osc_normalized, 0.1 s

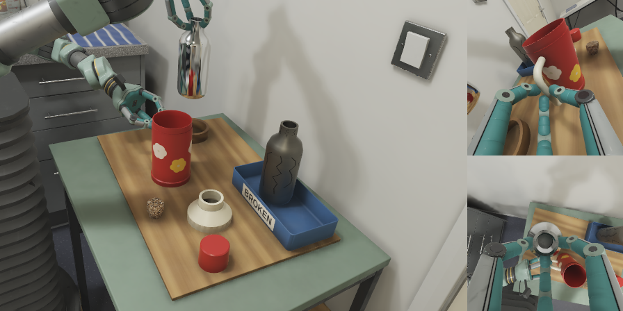R 605 -141 353, 41 5 -91, -34 -92 -21, 31, tips 0 -28 146, 25 15 146, -11 7 145. L 498 -173 108, 30 -91 -27, -95 -31 0, 12, tips 0 15 146, 15 -8 145, -8 -7 145. Base. Camera 83 -1006 622, 53 65 -54, 81 -57 11

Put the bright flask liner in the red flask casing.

[-0.091, -0.093, 0.047, -0.001, 0.002, -0.016, 0.77, 0.000, 0.000, 0.000, 0.000, 0.000, 0.000, 0.000, 0.000, 0.000, 0.000, 0.000, 0.000, 0.000, 0.000, 0.000, 1.00, 0.000, 0.000, 0.000, 0.000, 0.000, 0.000, 0.000, 0.000, 0.000, 0.000, 0.000, 0.000]
